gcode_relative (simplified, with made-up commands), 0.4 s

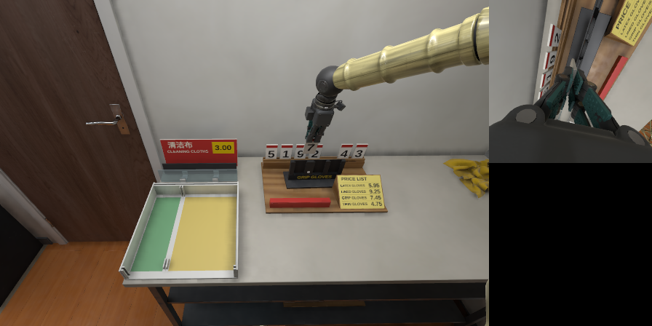R 818 -360 238, 17 -2 -98, -98 11 -17, 5. Base. Camera 135 -12 734, 75 -10 -65, -13 -99 0

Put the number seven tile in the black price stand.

G91 G1 X1.7 Y24.5 Z-11.9 A1.2 B7.9 C1.0 S0.4
